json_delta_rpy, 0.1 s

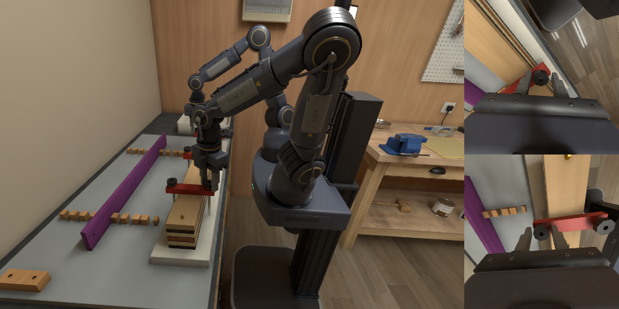R 445 -221 184, 0 0 -100, -100 5 0, 41. L 330 221 184, 0 0 -100, -75 66 0, 41. Base. Camera 255 778 590, 2 -88 -47, -100 -4 4

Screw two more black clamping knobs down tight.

{"right": {"rotation": {"roll": -0.1, "pitch": 0.0, "yaw": 12.9}}, "left": {"position": {"x": 0.1, "y": -0.3, "z": 0.2}, "rotation": {"roll": 0.2, "pitch": -0.2, "yaw": 12.8}}}
